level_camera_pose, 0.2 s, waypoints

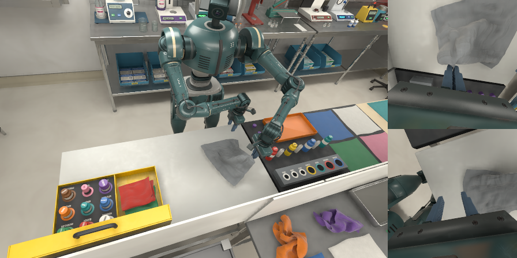R 334 875 750, -1 100 0, 27 0 -96, 42. L 415 833 531, 1 100 1, -26 -1 97, 3. Base. Camera 961, 10 77 63, 99 -13 0
R583719437499600500527500404042 L604708383501600501474499597003 B500500500

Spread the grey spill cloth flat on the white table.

R584716436 L604705384501600502474499597003
